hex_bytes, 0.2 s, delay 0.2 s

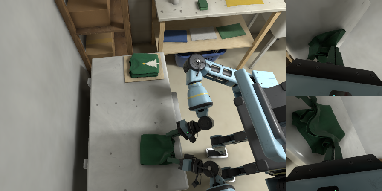R 111 1030 312, -85 51 -14, -53 -80 28, 5. L 110 1019 185, -81 49 31, -56 -80 -19, 2. Base. Camera 1940, -2 88 48, 100 3 0

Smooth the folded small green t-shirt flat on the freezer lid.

80F7DA813800800800EFB7CD7D18218147F47E1FF0800800800
